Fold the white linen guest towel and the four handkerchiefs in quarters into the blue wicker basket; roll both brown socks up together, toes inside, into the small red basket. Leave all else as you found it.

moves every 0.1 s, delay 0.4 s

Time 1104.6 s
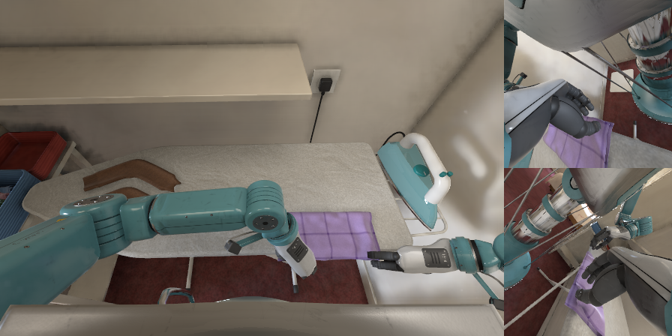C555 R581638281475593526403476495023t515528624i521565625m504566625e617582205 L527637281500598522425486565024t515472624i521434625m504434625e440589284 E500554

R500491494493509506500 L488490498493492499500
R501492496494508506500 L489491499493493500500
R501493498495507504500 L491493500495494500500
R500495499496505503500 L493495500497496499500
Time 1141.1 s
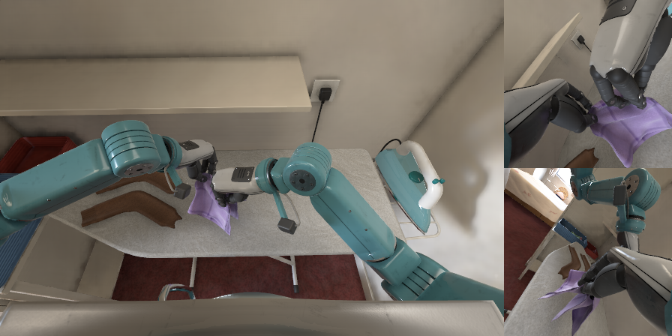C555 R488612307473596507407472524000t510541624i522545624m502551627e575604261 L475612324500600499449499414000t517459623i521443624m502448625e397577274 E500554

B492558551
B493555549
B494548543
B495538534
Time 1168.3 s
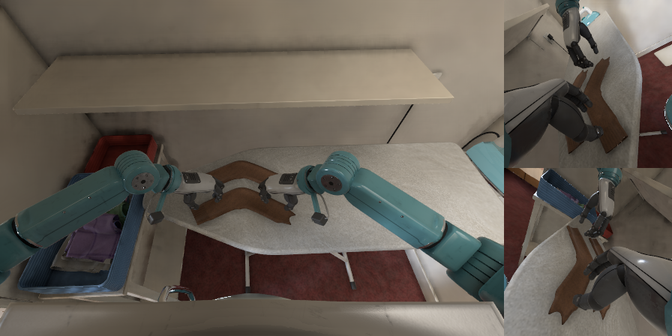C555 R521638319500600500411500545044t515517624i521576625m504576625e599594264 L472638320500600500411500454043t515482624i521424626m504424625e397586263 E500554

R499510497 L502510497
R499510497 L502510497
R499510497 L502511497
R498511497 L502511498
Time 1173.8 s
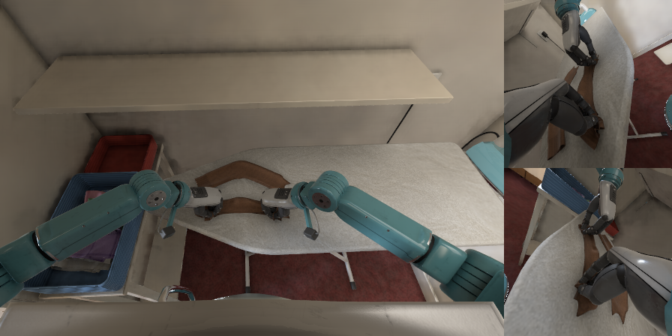C555 R519651316499600501411499545000t515536622i521550624m503546624e596597261 L475651317501600501411501455000t517462622i518448624m503455624e401590260 E500554

Ri497481491
hold
Lt500475488i498521490
Rt504529487
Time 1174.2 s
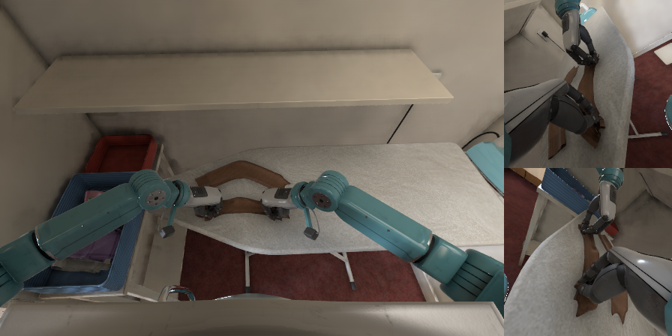C555 R519651316499600501411499545000t515536623i521549625m503546624e596597261 L475651318501600501411501454000t519461623i521447625m503457624e401590260 E500554

hold
R503505499i497481490 Lt500474488
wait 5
R503502499 L498502497
R503498499 L498499496
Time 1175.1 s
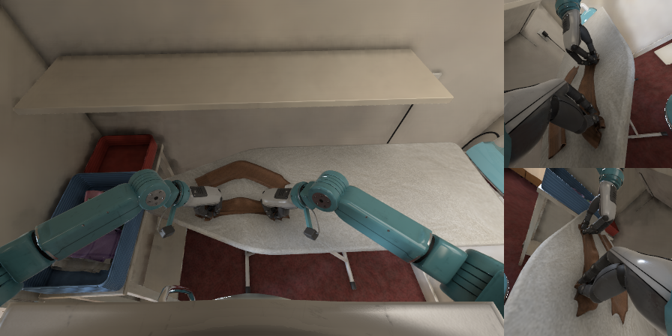C555 R519651316499600501411499545000t515536623i521548625m503546624e596597261 L475650318501600501411501454000t519461623i521448625m504457623e401590260 E500554

R503495499 L499496497
R502493499 L500493498500499501500
R501492498500500499500 L500491499
R500492499 L499492499500500501500
R500492499 L499492499
R501492499 L500493499
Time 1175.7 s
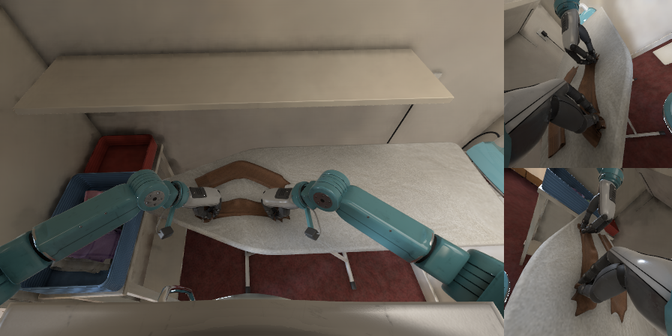C555 R520649316500600500411500545000t515536623i521548625m503545624e597597260 L474650316500600500411500454000t519461623i521447626m504458623e400590259 E500554

L500495499499500500500
R500499500
hold
R500500500
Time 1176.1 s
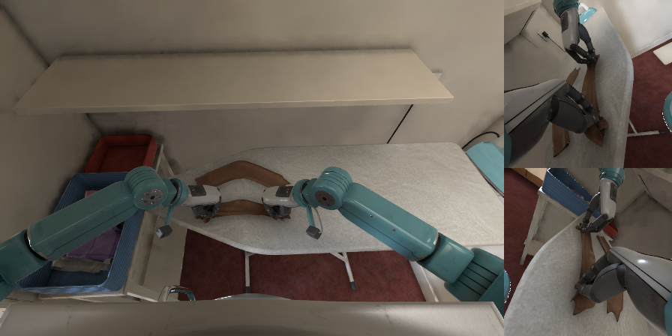C555 R520646315501600500411501545000t515536623i521548625m503545624e598596261 L474646316499600500411499454000t519460623i521447626m504458623e399589260 E500554

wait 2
R504500499499501500500 L504500501500501500500
R509499498499502500500 L509499502500503500500
R514498497500503500500 L514499502500505500500
R518498496500504500500 L518498502500506500500
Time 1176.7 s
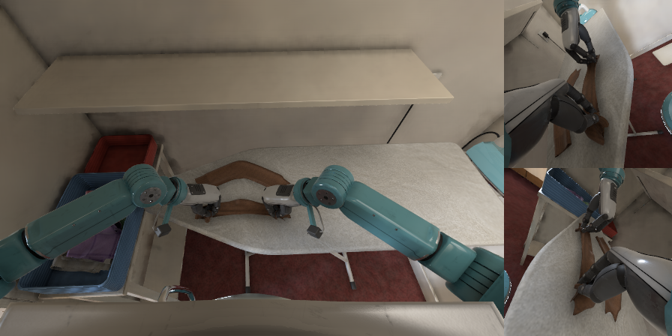C555 R520645315501600500411501545000t515536623i521548625m503545624e598596261 L474645315499600499411499454000t519460623i521447626m504458623e399589260 E500554

R522498495500505500500 L522498503501507500500
R524498494500506500500 L524498504501508500500
R525498493500506500500 L526498504500508500500
R524499492500506500500 L526498503500508500500
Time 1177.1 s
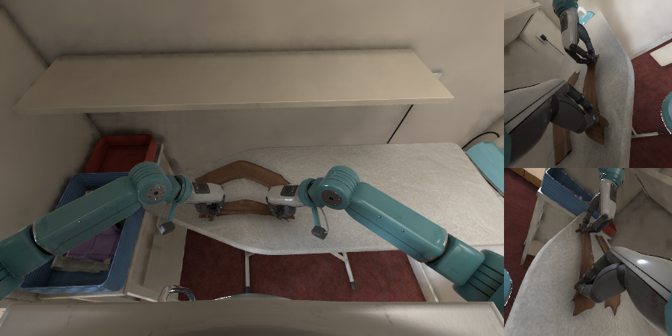C555 R524644314501600500412501547000t515536623i521548625m503545624e601595259 L478644316499600499409499458000t519460623i521447626m504458623e401589262 E500554

R524499492500506500500 L526499503500508500500
R524499492500506500500 L526499503500508499500
R524500492500505500500 L527499503500509499500
R525501492500505500500 L528500502501510500500
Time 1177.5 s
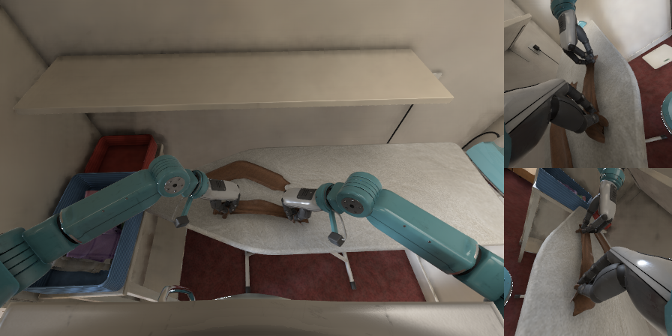C555 R534643311501600500416501554000t515536623i521548625m503545624e609592253 L488644318499600500405499468000t519460623i521447626m504458623e409591268 E500554

R527501491499506500500 L531501502501510500500
R528501490499506500500 L533500503500510500500
R526501490500506500500 L532500502500510500500
R523501490500506500500 L529501502500510500500
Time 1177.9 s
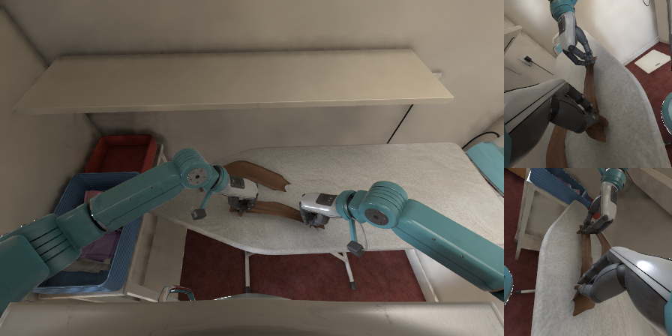C555 R544643308500600500421500561000t515536623i521548625m503545624e617588246 L500643319500600500402500481000t519460623i522447626m504458623e418592275 E500554

R517502488500505500500 L521502502500510500500
R511504488500505500500 L513503500500509500500
R504508488500504500500 L505507496500506500500
R499511488 L500511492
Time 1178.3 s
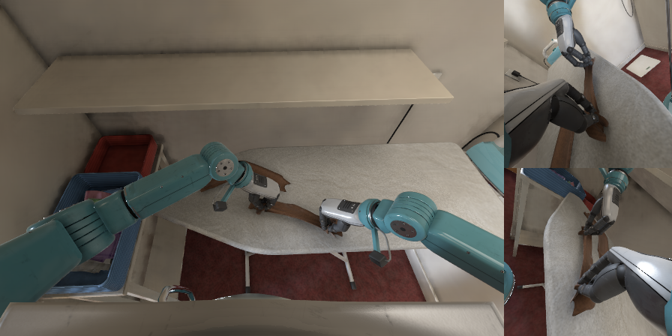C555 R554643304500600499426501567000t515536623i521548625m503545624e624580239 L512643320500600500400500494000t519460623i522447626m504458623e431591281 E500554

R497511490500501499500 L497512492500501500500
R497509493 L496510493
R498506496500501500500
hold
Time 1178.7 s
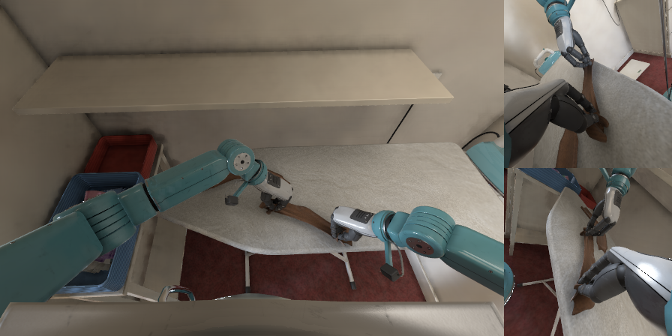C555 R561645299500600499432500573000t515536623i521548625m503545624e627577234 L520645319499600500400499509000t519460623i522447626m504458623e439590284 E500554

hold
hold
hold
hold
